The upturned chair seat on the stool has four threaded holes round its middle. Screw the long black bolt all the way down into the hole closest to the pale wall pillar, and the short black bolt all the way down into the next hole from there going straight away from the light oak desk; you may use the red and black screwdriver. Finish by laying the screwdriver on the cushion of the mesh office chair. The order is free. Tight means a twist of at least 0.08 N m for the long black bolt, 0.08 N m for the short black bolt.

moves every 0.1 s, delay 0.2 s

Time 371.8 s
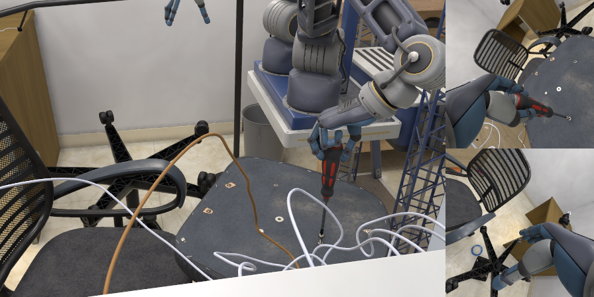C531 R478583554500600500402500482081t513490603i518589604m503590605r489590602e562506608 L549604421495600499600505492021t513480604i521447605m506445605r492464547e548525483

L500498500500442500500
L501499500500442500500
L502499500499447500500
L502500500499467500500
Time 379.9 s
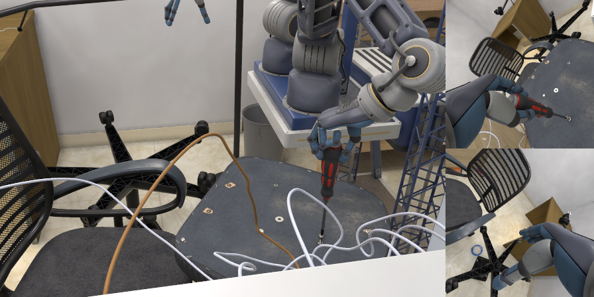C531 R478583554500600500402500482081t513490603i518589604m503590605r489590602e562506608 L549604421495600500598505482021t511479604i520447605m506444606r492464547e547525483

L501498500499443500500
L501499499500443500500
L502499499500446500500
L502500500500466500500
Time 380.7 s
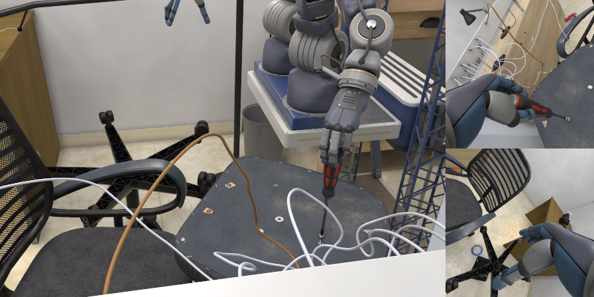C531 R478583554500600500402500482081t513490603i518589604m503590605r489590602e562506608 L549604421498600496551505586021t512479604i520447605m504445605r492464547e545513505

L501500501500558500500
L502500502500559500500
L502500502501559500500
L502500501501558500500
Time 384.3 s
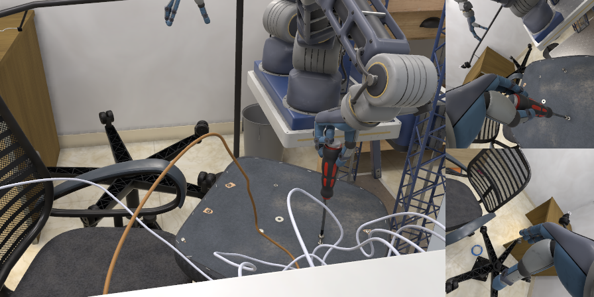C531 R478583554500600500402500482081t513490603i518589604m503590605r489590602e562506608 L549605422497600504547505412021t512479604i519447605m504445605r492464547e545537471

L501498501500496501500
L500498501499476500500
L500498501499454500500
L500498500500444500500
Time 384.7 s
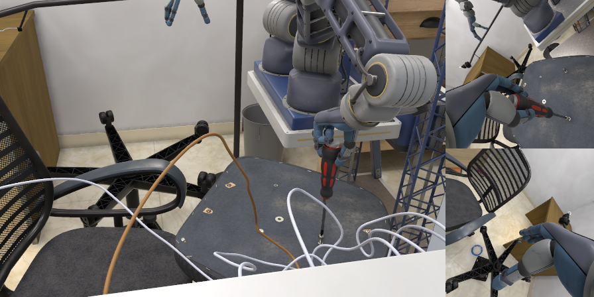C531 R478583554500600500402500482081t513490603i518589604m503590605r489590602e562506608 L549605422497600504552505415021t512479604i519447605m504445605r492464547e546535472

L500498500500442501500
L500498500499442501500
L501498500500442500500
L501498500500442500500
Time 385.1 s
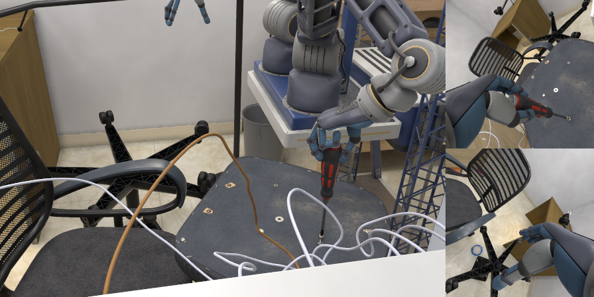C531 R478583554500600500402500482081t513490603i518589604m503590605r489590602e562506608 L549604421495600499598505482021t511479604i519447605m504445605r492464547e547525483

L501498500500442500500e499474545
L501499500500443500500
L501499500500447500500
L501500500499466499500
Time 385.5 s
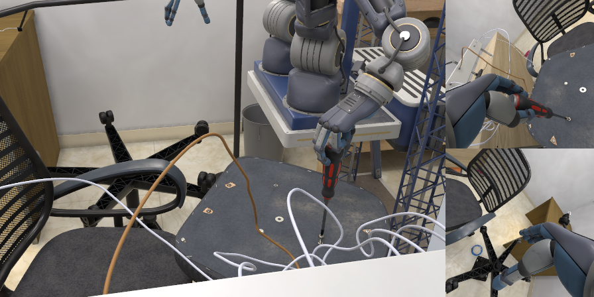C531 R478583554500600500402500482081t513490603i518589604m503590605r489590602e562506608 L549604421497600496577505564021t511479604i519447605m504445605r492464547e545514502

L501500500499492499500
L501500499500523499500
L501500500500546500500
L501500501500557500500
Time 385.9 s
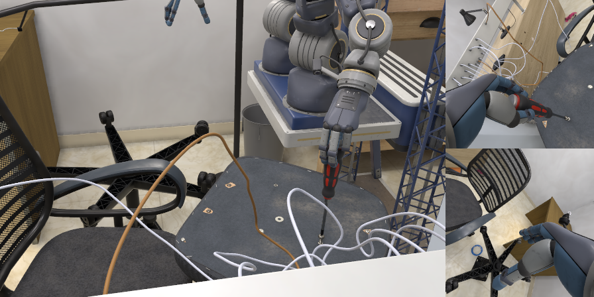C531 R478583554500600500402500482081t513490603i518589604m503590605r489590602e562506608 L549604421498600495551505586021t511479604i519447605m504445605r492464547e545513505

L501500502500559500500
L501500502500559500500
L502500501501558500500
L502500501501558500500m501516492
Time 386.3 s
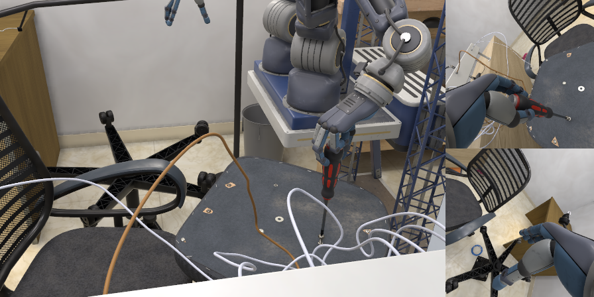C531 R478583554500600500402500482081t513490603i518589604m503590605r489590602e562506608 L549605421496600497598504520021t511479604i519447605m504445605r492464547e547522487

L502500501500558500500
L502500501500558500500
L501500501501553500500
L501499500501533500500
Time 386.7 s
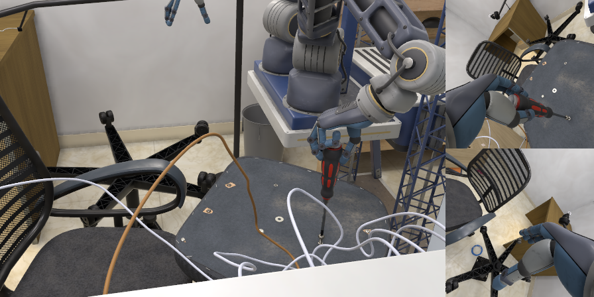C531 R478583554500600500402500482081t513490603i518589604m503590605r489590602e562506608 L549605422496600501578504437021t511480604i520447605m506445605r492464547e546533473

L500498500500508500500
L500498501499478500500t502478493m498515493
L500498501499454500500
L500498500500443500500
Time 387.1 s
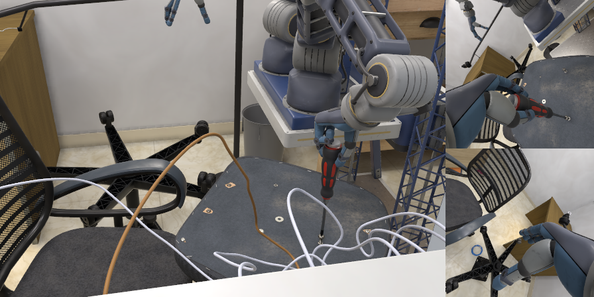C531 R478583554500600500402500482081t513490603i518589604m503590605r489590602e562506608 L549605422497600503552504415021t511480604i520447605m506445605r492464547e545535472

L500498500500442501500
L500498500499442501500
L500498500500442500500
L500498500500442500500e499473542
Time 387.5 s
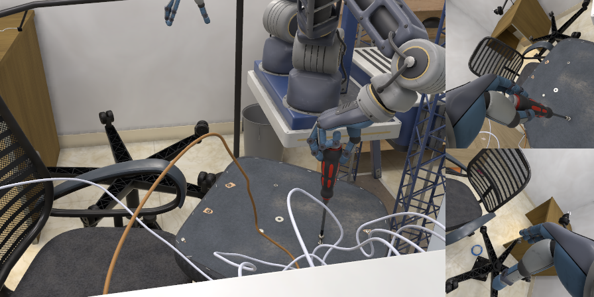C531 R478583554500600500402500482081t513490603i518589604m503590605r489590602e562506608 L549604421495600500598505482021t511480604i519447605m504445605r492464547e546525483

L501498500500442500500
L501498500500442500500
L501499500499447500500t503478493m500516492
L502500500499467500500
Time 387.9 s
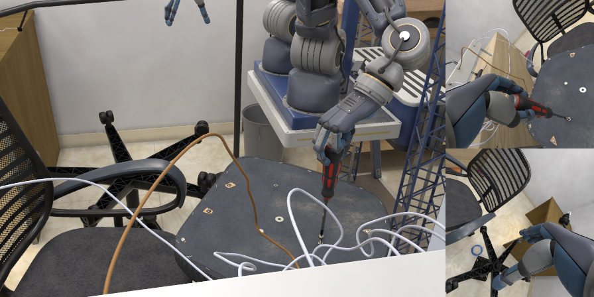C531 R478583554500600500402500482081t513490603i518589604m503590605r489590602e562506608 L549604421497600497577505564021t511480604i519447605m504445605r492464547e545514502

L502501500500492499500
L501500499500522499500
L500500500500546499500
L501500501500557500500
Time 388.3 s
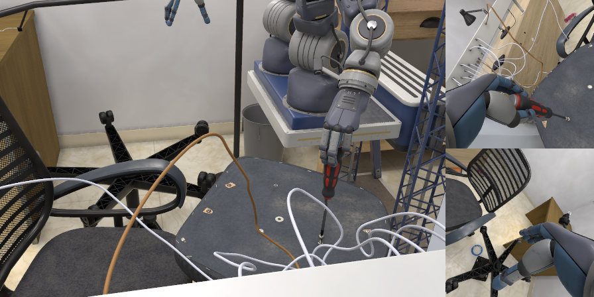C531 R478583554500600500402500482081t513490603i518589604m503590605r489590602e562506608 L549605421498600495551505586021t513480604i519447605m505445605r492464547e544513505

L501500502500559500500
L502500501500559500500
L502500501500559501500
L502500501501558501500
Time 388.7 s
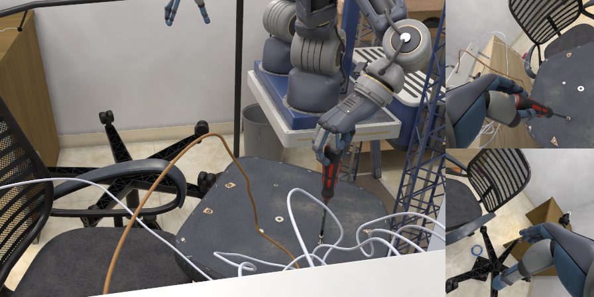C531 R478583554500600500402500482081t513490603i518589604m503590605r489590602e562506608 L549605421497600497598504520021t513480604i519447605m505445605r492464547e546522487

L501500501501558500500
L501500501500558500500
L501500501500553500500
L501500501500533500500
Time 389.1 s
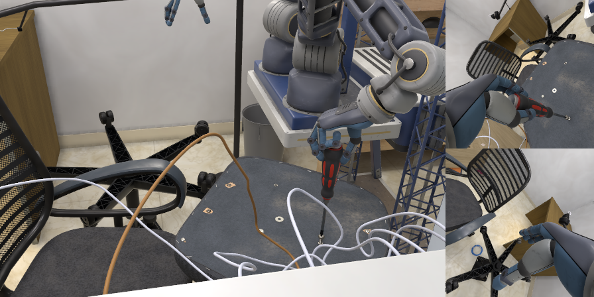C531 R478583554500600500402500482081t513490603i518589604m503590605r489590602e562506608 L549605422496600502578504437021t513480604i519447605m505446605r492464547e546534473

L500499501500512500500t499478493m500515493
hold
L500500500
hold
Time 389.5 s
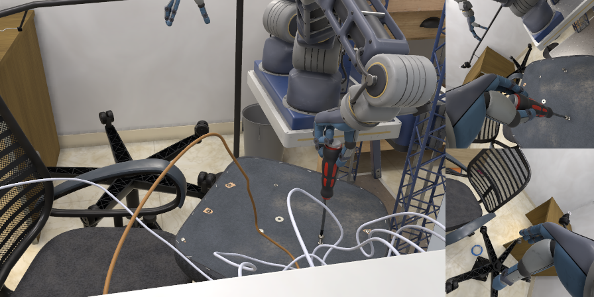C531 R478583554500600500402500482081t513490603i518589604m503590605r489590602e562506608 L549605422497600503547504412021t513480604i519447605m505445605r492464547e545536471

L501499500
L501498501
L501498501500496500500
L501498501500476501500
L500498501500454501500
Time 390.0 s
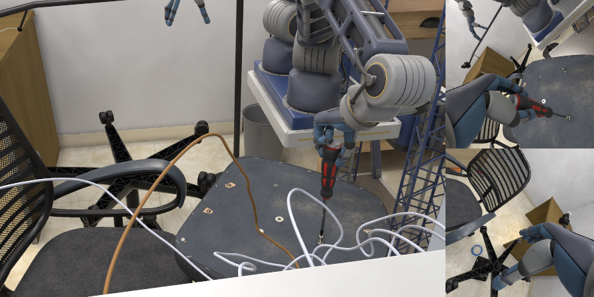C531 R478583554500600500402500482081t513490603i518589604m503590605r489590602e562506608 L549605422497600503548504412021t512480604i520447605m505445605r492464547e545536471

L500498500500444500500
L500498500500442500500
L500498500500442500500
L500498500500442500500
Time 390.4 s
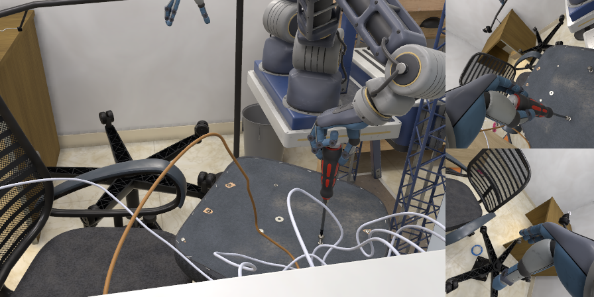C531 R478583554500600500402500482081t513490603i518589604m503590605r489590602e562506608 L549605421496600501592504461021t512480604i520447605m505445605r492464547e547528479

L500498500499443500500
L501498500499443500500e500475545
L501499500500442500500
L502499500500446500500
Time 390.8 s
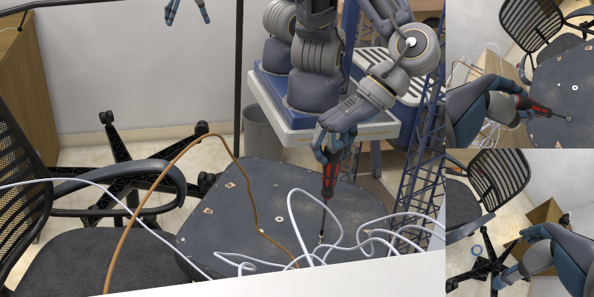C531 R478583554500600500402500482081t513490603i518589604m503590605r489590602e562506608 L548604421497600497589505545021t512480604i520447605m505445605r492464547e545517497

L502500500499467500500t502478493
L501501500499492500500
L501500500500522499500
L500500500500547499500
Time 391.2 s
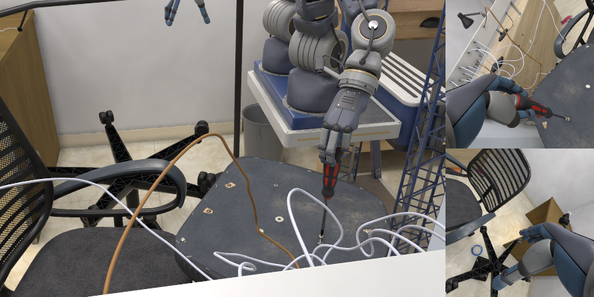C531 R478583554500600500402500482081t513490603i518589604m503590605r489590602e562506608 L549605421498600495546505589021t512480604i520447605m505445605r492464547e544512507

L501500500500557500500
L502500501500559500500
L502500502500559500500
L501500502500558500500
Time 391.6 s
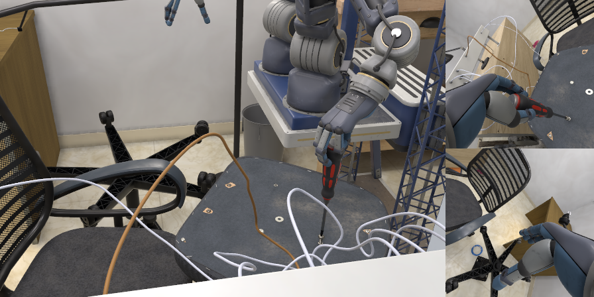C531 R478583554500600500402500482081t513490603i518589604m503590605r489590602e562506608 L549605421497600497591504541021t513480604i520447605m505445605r492464547e546520491

L501500501501558500500
L502500501501558500500
L502500501501558500500
L501500501500554501500
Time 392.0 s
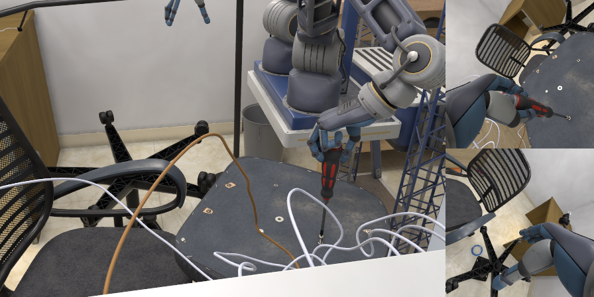C531 R478583554500600500402500482081t513490603i518589604m503590605r489590602e562506608 L549605422496600501590504456021t513480604i520447605m505445605r492464547e547531476

L501499500500533501500
L500498500500507500500
L500498501500478500500
L500498501500454500500
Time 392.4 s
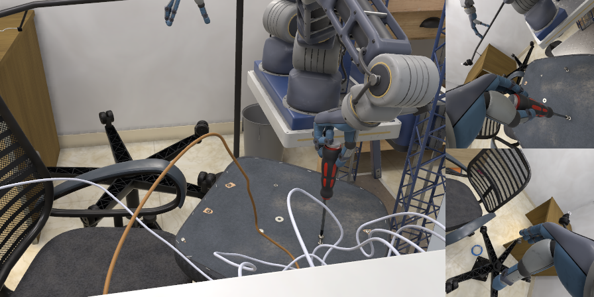C531 R478583554500600500402500482081t513490603i518589604m503590605r489590602e562506608 L549605422497600503548505412021t513480604i520447605m505445605r492464547e545536471

L501498500500443500500
L500498500500442500500
L500498500499442500500
L500498500499442500500
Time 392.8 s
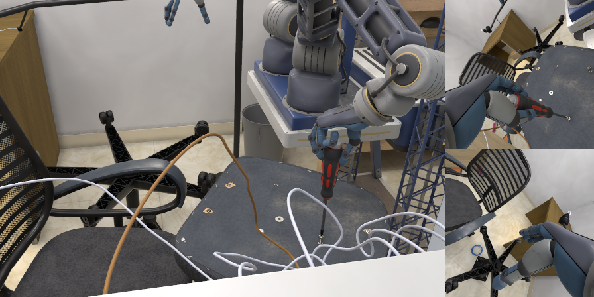C531 R478583554500600500402500482081t513490603i518589604m503590605r489590602e562506608 L549605421496600501592504461021t513480604i520447605m505445605r492464547e547528479

L500498500500442501500
L501498500500443501500
L501499500500443500500e499478546
L501499500500446499500
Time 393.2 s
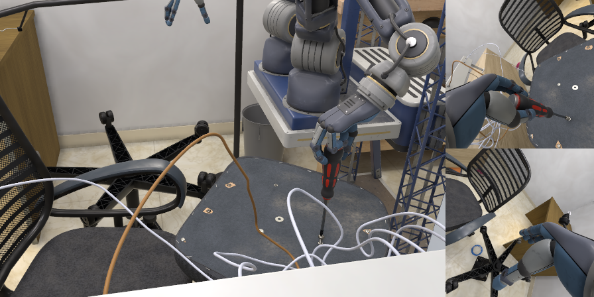C531 R478583554500600500402500482081t513490603i518589604m503590605r489590602e562506608 L549604421496600497589505546021t513480604i520447605m505445605r492464547e544517496

L502500500500466499500
L501500500499492500500
L501500499499523500500
L500500500500547499500
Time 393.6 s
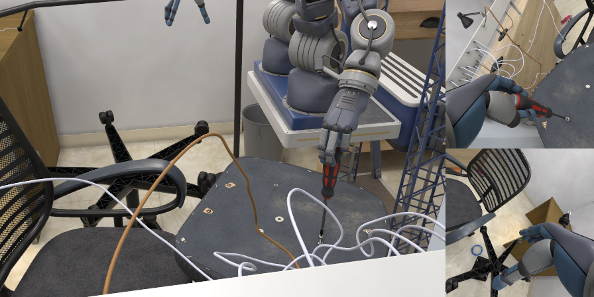C531 R478583554500600500402500482081t513490603i518589604m503590605r489590602e562506608 L549605421498600496546505589021t513480604i520447605m505445605r492464547e544512507

L501500501500557499500
L501500502500559500500
L502500501500559501500
L502500501501558501500
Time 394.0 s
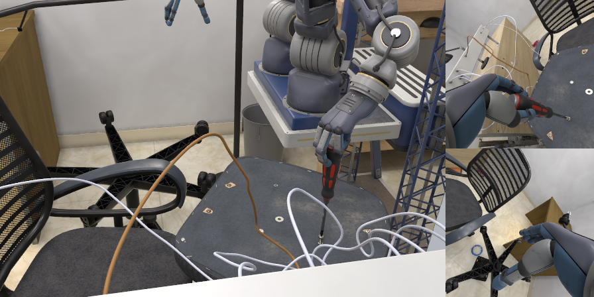C531 R478583554500600500402500482081t513490603i518589604m503590605r489590602e562506608 L549605421497600497591504541021t513480604i520447605m505445605r492464547e546520491

L502500501501558500500
L502500501500558500500
L502500501500558500500
L501500501500554500500
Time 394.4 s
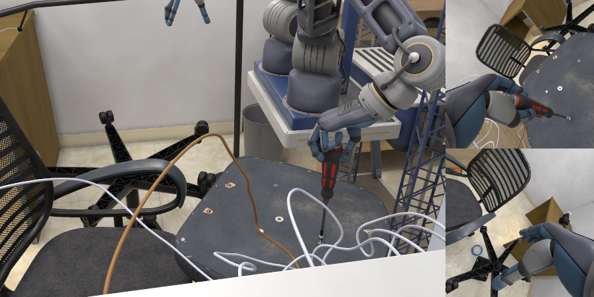C531 R478583554500600500402500482081t513490603i518589604m503590605r489590602e562506608 L549605421496600501590504456021t513480604i520447605m505445605r492464547e547531476

L500500501500533500500
L500500501500512500500
hold
hold
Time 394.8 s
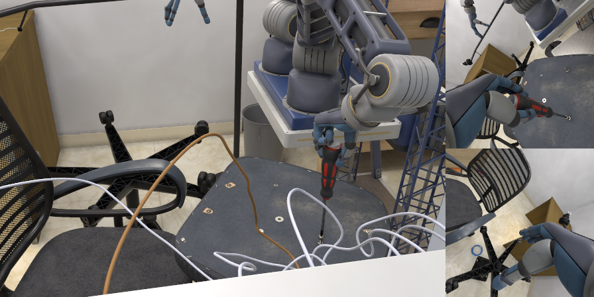C531 R478583554500600500402500482081t513490603i518589604m503590605r489590602e562506608 L549605422497600503547504412021t513480604i520447605m505445605r492464547e545537471

L501498500
L501498500500495500500
L500498500500475500500
L500498501500454500500
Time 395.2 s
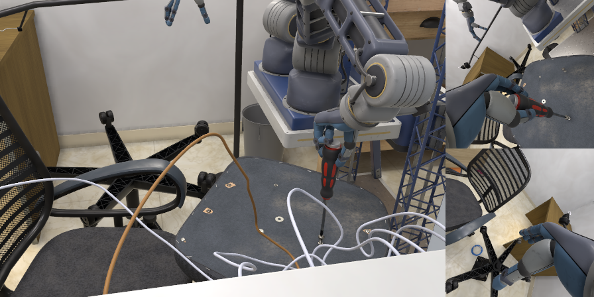C531 R478583554500600500402500482081t513490603i518589604m503590605r489590602e562506608 L549605422497600503549504413021t513480604i520447605m505445605r492464547e545537471

L500498501500444501500
L500498500499442501500
L500498500499442500500
L500498500500443500500
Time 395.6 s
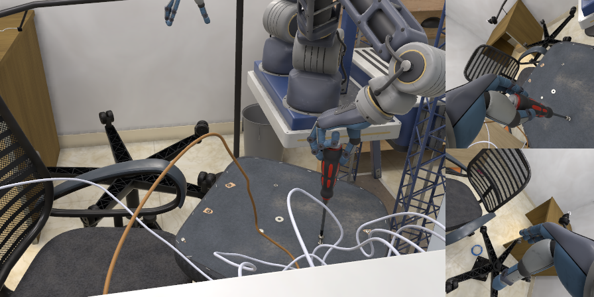C531 R478583554500600500402500482081t513490603i518589604m503590605r489590602e562506608 L549605421495600500596504471021t513480604i520447605m505445605r492464547e547528479

L500498500500443501500
L501499500500442500500
L501499500500442500500e499477546
L502499500500446500500
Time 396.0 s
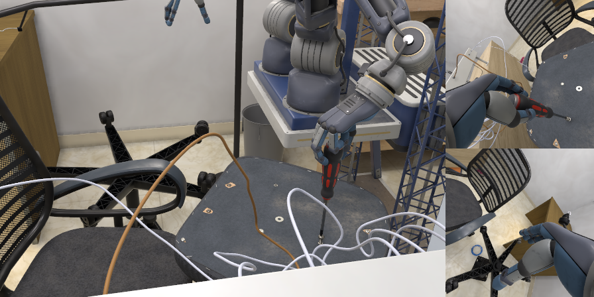C531 R478583554500600500402500482081t513490603i518589604m503590605r489590602e562506608 L549605421497600497583505555021t513480604i520447605m505445605r492464547e544517497

L502499500499467500500
L501500500499493499500
L501500500500523499500
L500500500500546500500
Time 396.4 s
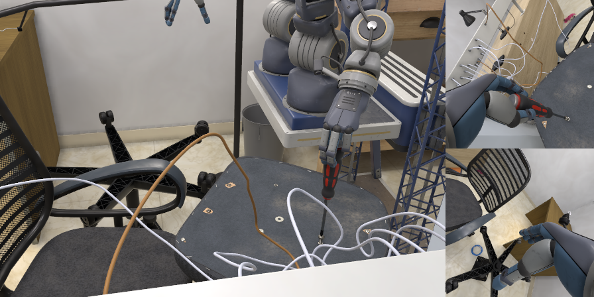C531 R478583554500600500402500482081t513490603i518589604m503590605r489590602e562506608 L549605421498600495547505588021t513480604i520447605m505445605r492464547e544512507

L501500500500556500500
L501500501500559500500
L502500502500559500500
L502500502500558500500
